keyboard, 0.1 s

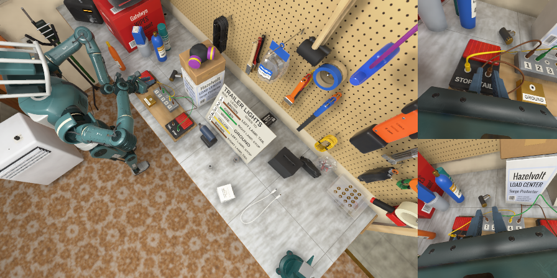R -335 1006 701, 47 57 67, 81 3 -59, 22. L -488 1188 796, 61 57 56, 67 2 -74, 22. Base. Camera 1274, 0 95 32, 100 0 0

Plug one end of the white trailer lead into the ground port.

L> a15 r16 w5 k1 e2 j3
